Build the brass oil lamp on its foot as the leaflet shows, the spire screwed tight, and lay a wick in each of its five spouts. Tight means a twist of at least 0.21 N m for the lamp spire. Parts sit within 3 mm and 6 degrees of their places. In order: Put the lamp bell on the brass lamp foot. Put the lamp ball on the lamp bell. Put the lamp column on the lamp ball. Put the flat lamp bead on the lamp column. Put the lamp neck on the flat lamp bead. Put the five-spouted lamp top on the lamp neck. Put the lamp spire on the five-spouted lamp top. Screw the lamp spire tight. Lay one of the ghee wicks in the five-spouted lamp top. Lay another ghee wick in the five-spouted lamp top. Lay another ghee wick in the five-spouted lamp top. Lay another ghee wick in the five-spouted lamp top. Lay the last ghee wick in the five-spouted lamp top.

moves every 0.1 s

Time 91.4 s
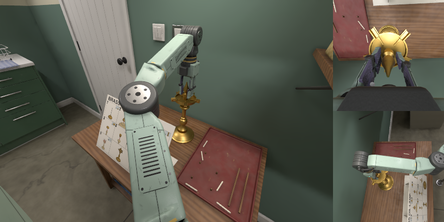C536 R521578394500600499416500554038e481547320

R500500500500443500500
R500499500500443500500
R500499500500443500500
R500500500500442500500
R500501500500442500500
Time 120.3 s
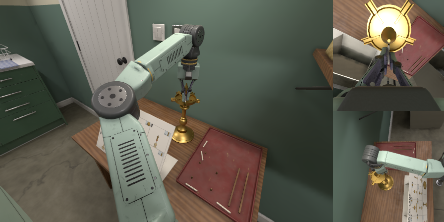C536 R520577382500600499599500488005e468545313

R500501500
hold
hold
R500506500
R501511500
R500511501
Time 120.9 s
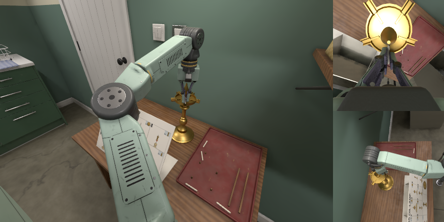C536 R520579382500600500599500488005e467546314

R500507500
R500504500
hold
hold
hold
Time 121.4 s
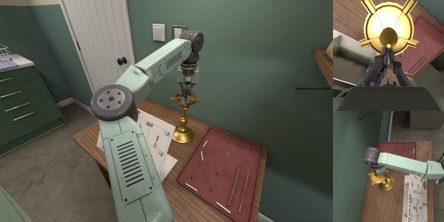C536 R520581382500600500599500488005e467547314

hold
R500500500500500500514
R500500500500500500507
hold
hold
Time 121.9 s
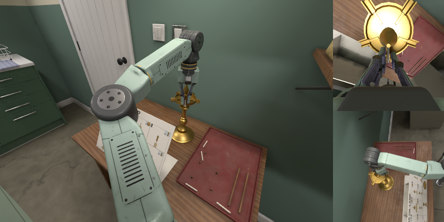C536 R520581382500600500599500488012e467547314

R502495499
R507484497
R520478492500500500503
R536480485
R545492480
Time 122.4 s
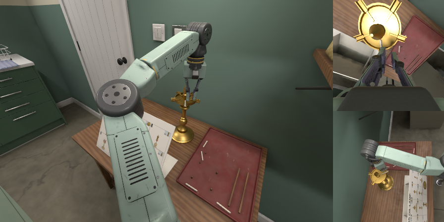C536 R528574379500600500599500488016e472543314

R544507476
R532526477500499500500e499505502
R518542479
R507551481500499500500
R502554483
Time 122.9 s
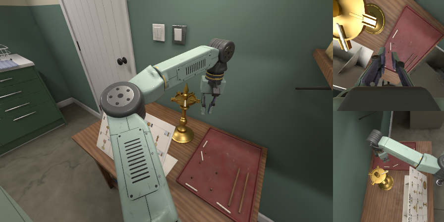C536 R542589367499600500599501489016e471547316

R502553484500499499500
R502554483
R502553483499499500500
R501554483499499500500
R502550484
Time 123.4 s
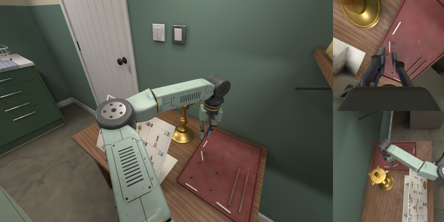C536 R543617358499600500600501490016e463559316

R501544486500499500500
R501533489
R501520494
R500510497
R500504499
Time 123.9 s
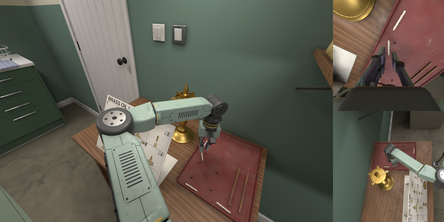C536 R544632354499600500600501491016e462566317

hold
hold
hold
Re500489498
Re503477497
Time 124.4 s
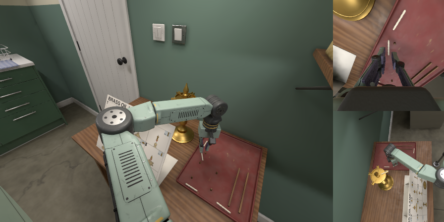C536 R544632354499600500600501491016e462564317

Re505468495
Re507466494
Re509467494
Re510469494
Re507478495
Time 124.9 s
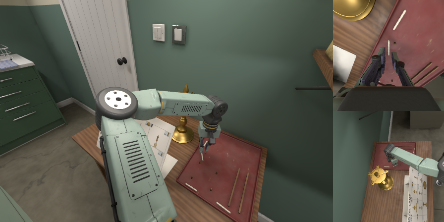C536 R544632354499600500600501491016e466548314

hold
hold
R500502500
R500511498e495513503
R500522497500500499500e494524506
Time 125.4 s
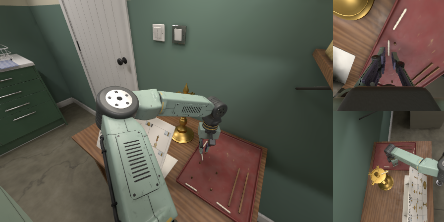C536 R544635353500600500600500491016e466548314

R500528498e494524506
R500527498
R501520498
R500513499
hold
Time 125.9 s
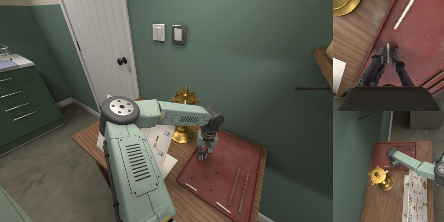C536 R544645352500600500600500491016e465556317

R499502500
R500502500500499500484
hold
hold
R500501500
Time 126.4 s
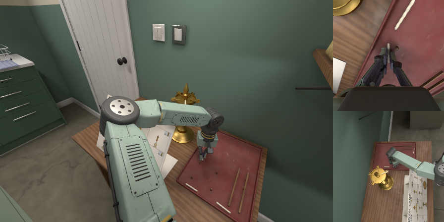C536 R544646353500600500600500492006e465556317

hold
hold
hold
hold
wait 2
R500488500
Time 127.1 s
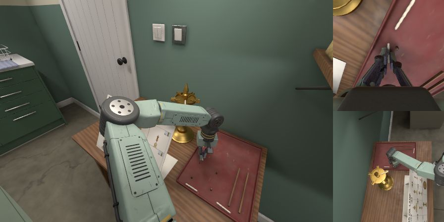C536 R544646353500600500600500492005e465556317

R500473500
R500458500
R500450500e494490493
R500447500e495495495
R500446500e495500497
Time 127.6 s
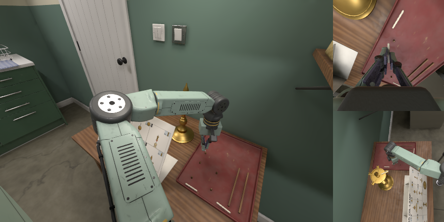C536 R544624352501600500600499492005e463550313

R500446500e499494497
R498446501e500495498
R493447502499498501500e499495497
R486450504499496500500
R477452507500494500500
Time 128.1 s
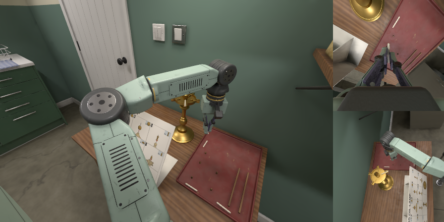C536 R541596353501600500600499495005e461547311

R468457508500492501500
R461464510500489501500
R457469513500488500500
R455474518500487500500
R455477523499486500500
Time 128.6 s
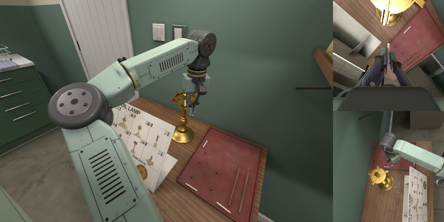C536 R521577359501600500599499514005e454540302

R459482530499486501500
R462486536500485501500
R467491541501485501500
R471494546501486501500
R482497550501488501500
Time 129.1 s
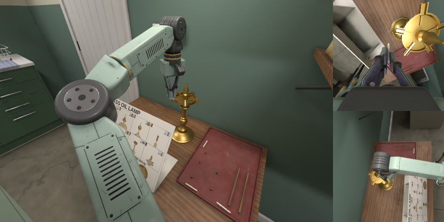C536 R502570378501600499592499539005e459539305

R495501550501489501500
R514506548
R530511541502497501500
R536514532e551505521
R532513523
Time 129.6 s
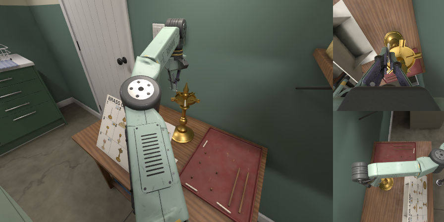C536 R507573399501600499588500548005e484543319

R523510515
R514508509
R506504504
hold
R501500500
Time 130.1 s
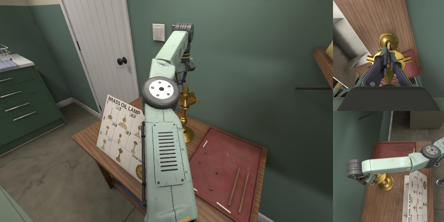C536 R516577404500600500588500548005e493545322

hold
hold
R501506500
R501511500
R500512501
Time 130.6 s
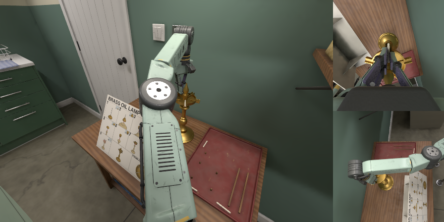C536 R516579404500600500588500548005e491546322

R500508501499500500500
hold
R501501500
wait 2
R500500500500500500514
R500500500500500500507
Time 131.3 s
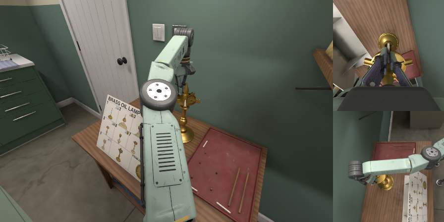C536 R516581404500600499588500548005e491547322

hold
hold
hold
R500501500
R497495498
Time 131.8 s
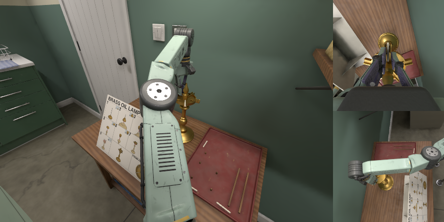C536 R516581404500600499588500548013e491547322

R493484494
R485479484500500500503
R474482471
R477490459500498500500
R496494451500497499500
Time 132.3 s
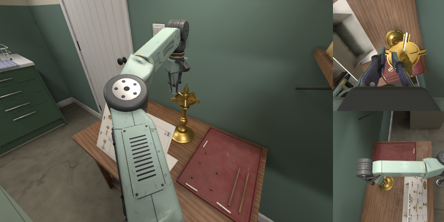C536 R508574394500600500587500549016e475541314

R517497447499496499500
R527500448499496500500
R529505450499496500500
R529511450499496499500e481504490
R526518451499495499500e482509493
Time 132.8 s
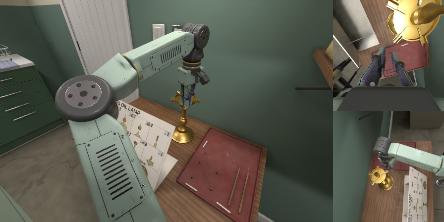C536 R521576365500600501583500556016e459537304

R524525454498495499500e484508493
R522531456498495499500e486513497
R520536457499495500500e486522502
R518538459499495500500e488522503
R518537461499495499500e492514501
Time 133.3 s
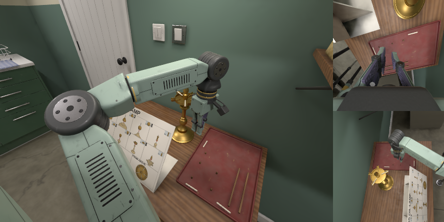C536 R531593343500600500578500563016e452544302

R518538459499496499500e495509500
R518538460499496499500
R518538460499495499500
R518537460499495500500
R518537460500496500500
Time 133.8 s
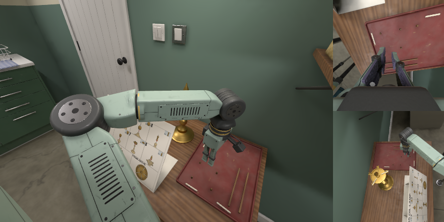C536 R540613322500600500572500569016e451548304

R518538460500496499500
R517537460499495499500
R517537460499495499500
R516534463500496500500
R515531467500497500500
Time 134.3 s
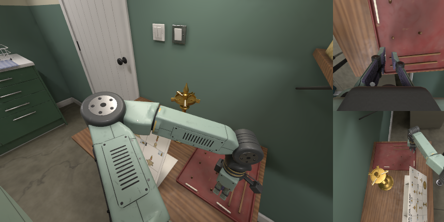C536 R549632302500600500567500575016e460550311

R511523475500497500500
R507515484
R503507492
hold
hold
hold
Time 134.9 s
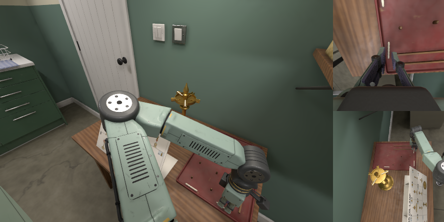C536 R552638296500600500565500576016e467552316

hold
hold
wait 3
R498507508
R496514514
R497516512
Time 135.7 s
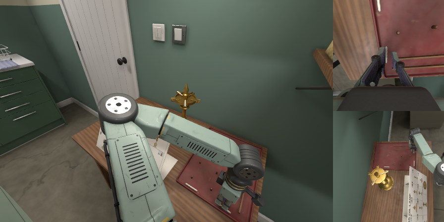C536 R551641299500600500565500576016e466554316

R499514504500500499500
R500509500
R500505500
R501503502
R503503504
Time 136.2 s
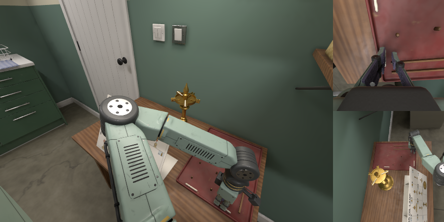C536 R551644300501600499565500576016e466556317

R506502507
R507502509
R504499505
R501497501
R498500497
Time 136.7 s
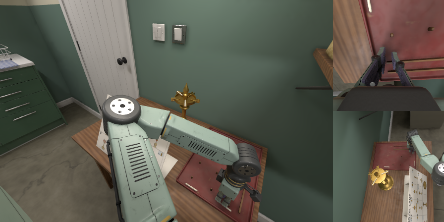C536 R552643302500600500565500576016e467556317

R497502496
R500504499
R504502504
R505499506
R505495504
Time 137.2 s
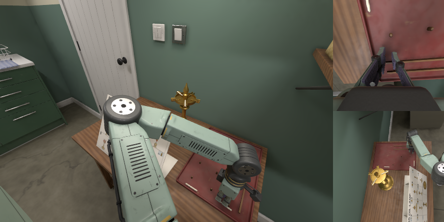C536 R553643303500600500565500576016e467556317

R503488497
R500483489
R499486487
R499492489
R500497493
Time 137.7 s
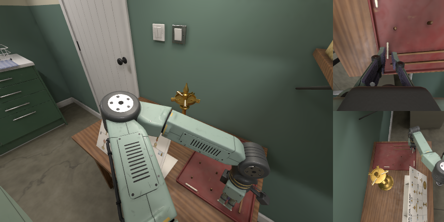C536 R553637298501600500565500576016e468552316

hold
hold
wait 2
R499507502
R498514504
R498517504
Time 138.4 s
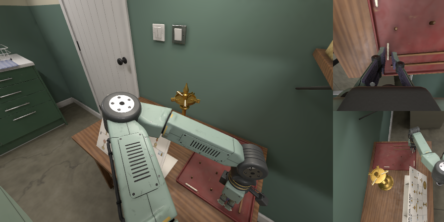C536 R553639298501600500565500576016e468554317

R499515502
R499511500
R499508500
R500504500
hold
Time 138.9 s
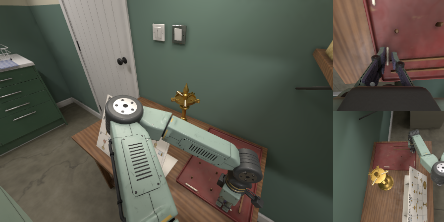C536 R553645299500600500565500576016e468556318

hold
R500502500499500500484
hold
R500502500500500500500
hold
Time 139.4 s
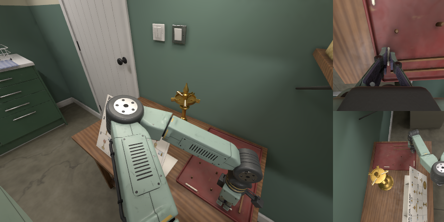C536 R553645299500600500565500576006e469556318

hold
hold
hold
hold
R500487501
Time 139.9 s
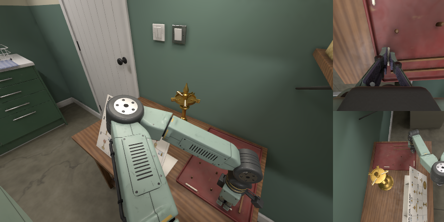C536 R553645299500600500565500576005e469556318

R499473504
R498460514500499500500
R496456524500498500500e483495489
R494459534499497500500e482507492
R492463543499496500500e485504492
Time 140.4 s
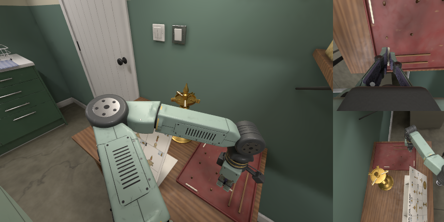C536 R551625310501600499563500578005e461553313

R492466547500496501500e490496493
R492468546501496501500
R492467546501496501500
R492467546500496500500
R492468546500496500500
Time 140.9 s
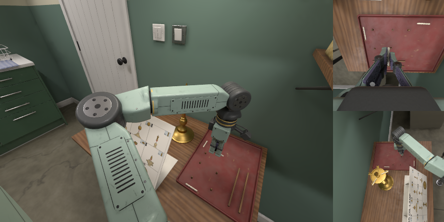C536 R547610332500600499557501582005e459550311

R492468546501496500500
R492467546501496500500
R492467546501496500500
R492467547501496501500
R492468547501496501500
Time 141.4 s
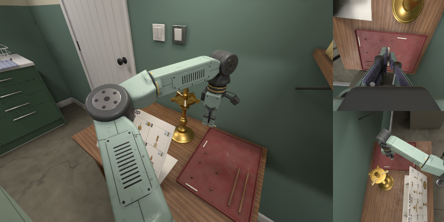C536 R542591358500600499551501586005e465546312

R492468547501496501500
R492468546501495500500
R492468547501495500500
R491471545501496500500
R486485539501497501500
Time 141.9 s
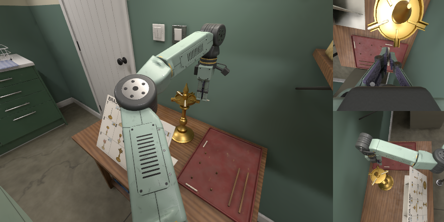C536 R538575382501600498544501590005e480542317

R482499531
R484507520
R490508510
R496505503
hold
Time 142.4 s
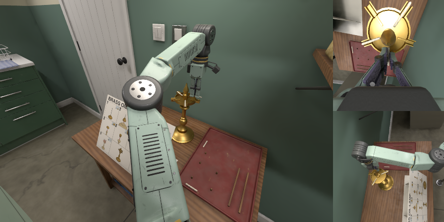C536 R532577389500600499543501590005e483543319

R499501500
R499501500500499500500
hold
hold
R500505500
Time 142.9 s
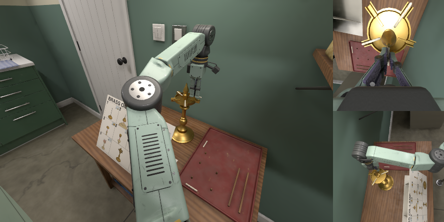C536 R532577389500600499543501591005e483543319

R499510501
R499511501
R499508500
R500504500
hold
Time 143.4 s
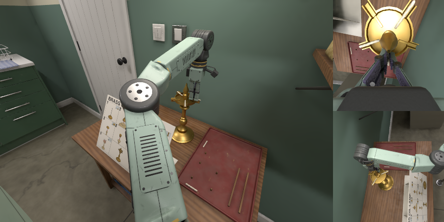C536 R531581390500600499543501591005e481545319

hold
hold
R500500500501500500514
R500500500501500500507
R500500500500500500500
hold
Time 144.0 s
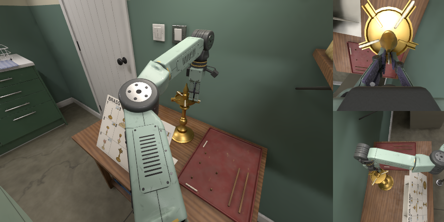C536 R531581390500600500542500591013e481545319

R500499499
R499490494
R498479487500500500503
R495477470
R493483454
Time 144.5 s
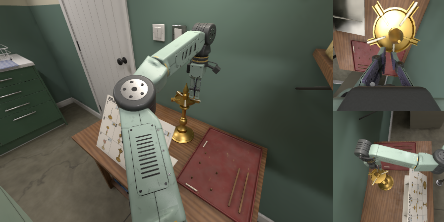C536 R531575384500600500543500590016e477541316

R491495445
R492506446499501500500
R494521450499503500500
R496532455499504500500
R497539458498504499500e470512484
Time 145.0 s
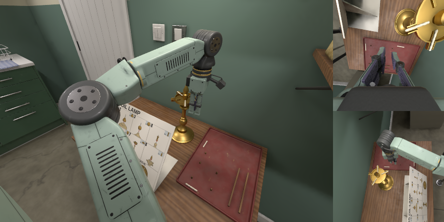C536 R527580357500600501545499589016e457541304

R497541460498503499500e474513486
R497541461499503500500
R498541461499504500500
R498542460499504499500
R497541460499503499500
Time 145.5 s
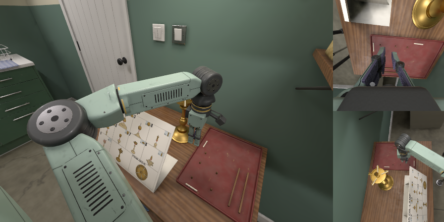C536 R526602336500600500551500586016e444548297

R497541461499503500500
R497542461499504500500
R497544464499504500500
R498545469499503500500
R499545479
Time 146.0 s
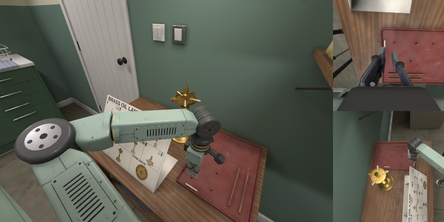C536 R524625318500600500556500583016e437557294

R500540488500501500500
R500527495
R500515498
R500507500
hold
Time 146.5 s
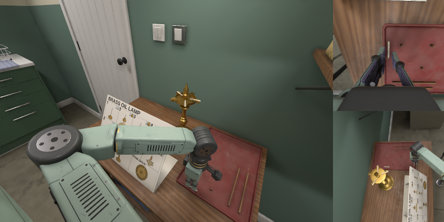C536 R524638314500600500557500582016e437563295

hold
hold
hold
R502507505
R504515509500501499500
R503517508
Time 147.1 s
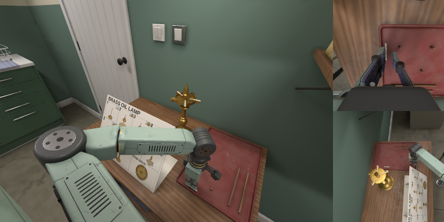C536 R525641316500600500557500582016e438565297

R502513504
R503508503
R504504505
R504500507500500500500
R504498507
